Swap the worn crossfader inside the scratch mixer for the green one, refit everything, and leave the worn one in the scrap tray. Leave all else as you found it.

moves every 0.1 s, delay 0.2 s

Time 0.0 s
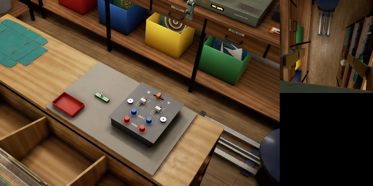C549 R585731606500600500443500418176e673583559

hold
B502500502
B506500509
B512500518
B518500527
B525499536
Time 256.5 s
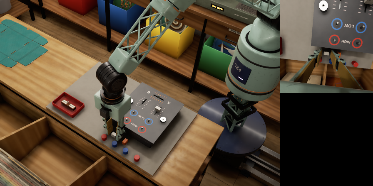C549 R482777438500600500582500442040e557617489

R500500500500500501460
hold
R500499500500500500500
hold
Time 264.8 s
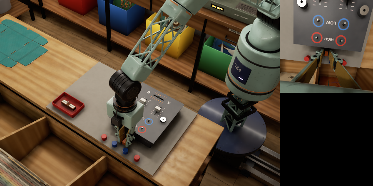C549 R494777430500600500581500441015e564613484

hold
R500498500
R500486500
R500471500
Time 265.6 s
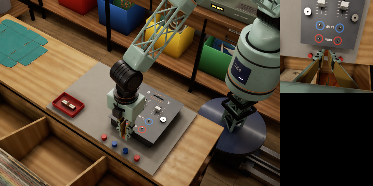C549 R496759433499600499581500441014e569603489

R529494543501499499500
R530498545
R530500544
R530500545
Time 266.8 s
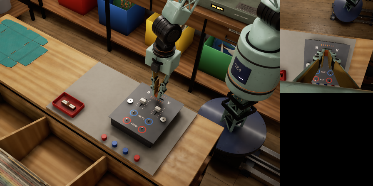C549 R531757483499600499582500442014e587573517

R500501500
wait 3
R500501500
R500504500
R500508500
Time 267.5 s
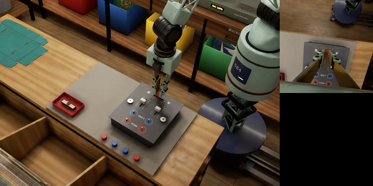C549 R531758483500600500582500443014e586574516

hold
R500502500
hold
hold
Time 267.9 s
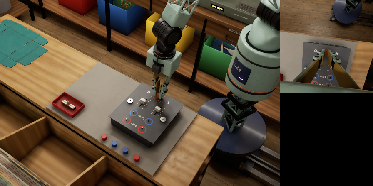C549 R531760483500600500582500443014e585575515

R500505500
R500509500
R499508500
hold
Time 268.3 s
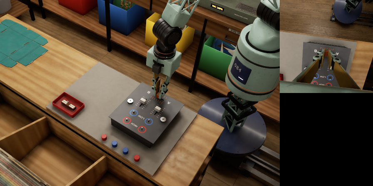C549 R531761483500600500582500443014e584576515

R500504500
R500502500
hold
hold
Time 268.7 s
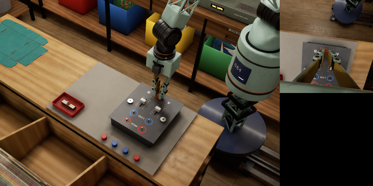C549 R531761483500600500582500443014e584576515

R500500500
hold
hold
hold
R500500500500500500514
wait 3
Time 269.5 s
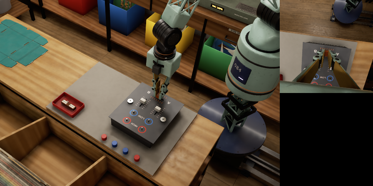C549 R531761483500600500582500443022e584576515

R499495499
R498483498
R495476490500500500512
R486482473
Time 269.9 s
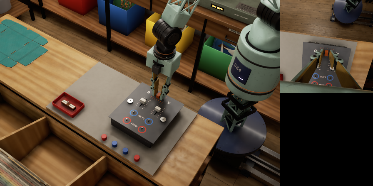C549 R530758483499600500582500443028e586574516

R477494457
R474500451
R474500451
R474501451
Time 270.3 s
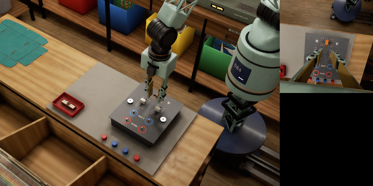C549 R521753465500600501582500443041e585577509

R474502451
R474501451
R473501451
R473501451
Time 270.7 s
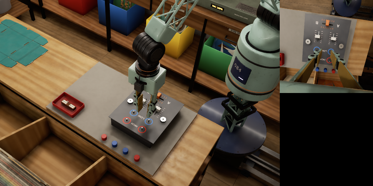C549 R509752445501600501582500443040e579588498

R474502451
R474502451
R477509456
R484528471
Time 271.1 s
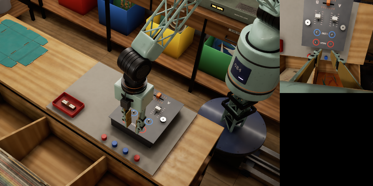C549 R499752426501600501582500443040e573600487

R492541486
R497540495
R500527499
R500513500
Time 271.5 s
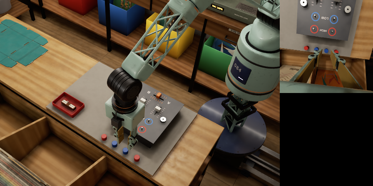C549 R494767418501600501582500443040e567613479

hold
hold
hold
R500509500
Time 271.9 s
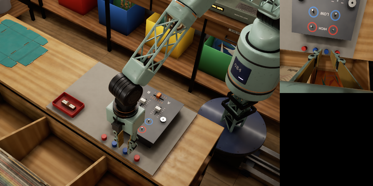C549 R494769418500600500582500443041e567614479

R500516500
R500519500
R500515500
R500507500
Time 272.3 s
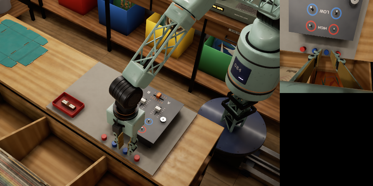C549 R494775418500600500582500443040e565617478

hold
hold
R500500500500500500460
hold
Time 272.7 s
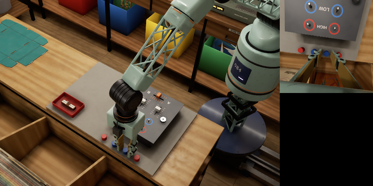C549 R494776418500600500582500443040e565617478

hold
hold
hold
hold
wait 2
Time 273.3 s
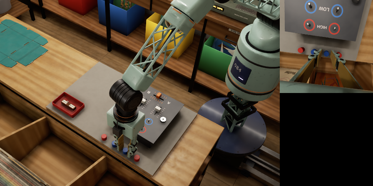C549 R494777418500600500582500443040e565618478

hold
hold
R500498500
R500488500
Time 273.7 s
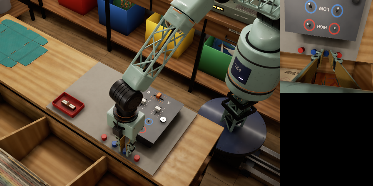C549 R494777418500600500582500443023e565618478

R501475501
R505463506
R511460513
R518466523
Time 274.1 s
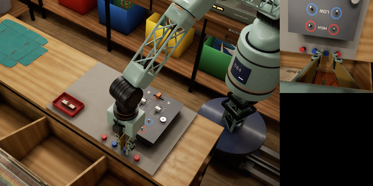C549 R495769419499600499582500443023e568611480

R524476531
R528488536
R530495539
R530500539
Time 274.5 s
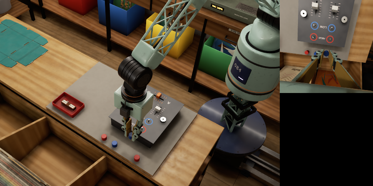C549 R503756429498600498582501443023e577595490

R528501537
R522503528
R515506518
R507506508
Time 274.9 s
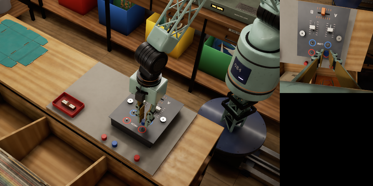C549 R517756446498600498582500443023e582586497

R502503503
hold
hold
hold
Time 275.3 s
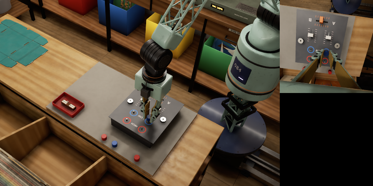C549 R519758448500600500582500443023e582586497

hold
R500501500
R500504500
R500508500
hold
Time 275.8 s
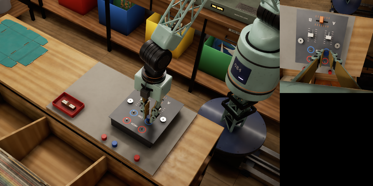C549 R519758448500600500582500443023e582586497

hold
R500500501
hold
hold
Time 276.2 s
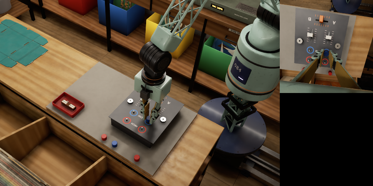C549 R519760448500600500582500443023e581587497

hold
R500505500
R500510500
R500512500
R500511500
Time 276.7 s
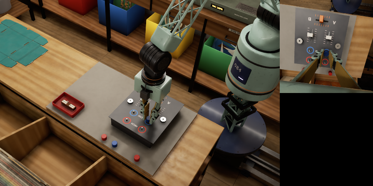C549 R519761448500600500582500443023e580588496

R500512500
R500511500
R500506500
R500501500
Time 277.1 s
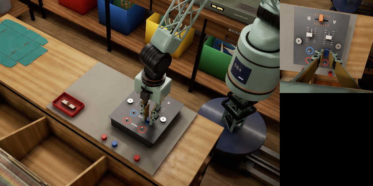C549 R519762448500600500582500443023e580588496

R500500500
hold
hold
R500500500500500500513
hold
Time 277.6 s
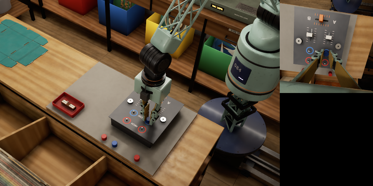C549 R519762448500600500582500443023e580588496

hold
hold
hold
hold
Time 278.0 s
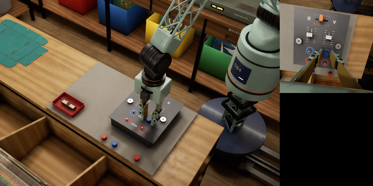C549 R519762448500600500582500443036e580588496

R499492499
R497479498
R487475492501500500504
R471482482
R458493474
